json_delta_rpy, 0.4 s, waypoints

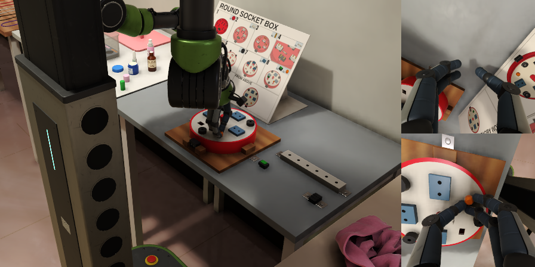R 306 -39 71, -9 -7 -99, -96 -27 11, 3, tips 0 -12 144, 12 16 146, -12 0 144. L 456 239 69, -20 -7 -98, 92 34 -21, 26, tips 0 22 145, 12 -21 147, -12 -21 147. Base. Camera -493 -922 836, 53 65 -55, 77 -63 1

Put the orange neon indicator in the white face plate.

{"right": {"position": {"x": 0.1, "y": 0.6, "z": -0.3}, "grip": 0.14, "thumb": {"thumb_x": 0.0, "thumb_y": -8.3, "thumb_z": 0.8}, "index": {"index_x": 0.0, "index_y": 4.7, "index_z": 0.1}, "middle": {"middle_x": 0.0, "middle_y": 14.9, "middle_z": 1.9}}, "left": {"position": {"x": 0.0, "y": -0.1, "z": 0.0}, "thumb": {"thumb_x": 0.0, "thumb_y": -0.3, "thumb_z": -0.1}, "index": {"index_x": 0.0, "index_y": 0.0, "index_z": 0.1}, "middle": {"middle_x": 0.0, "middle_y": -0.1, "middle_z": 0.1}}}
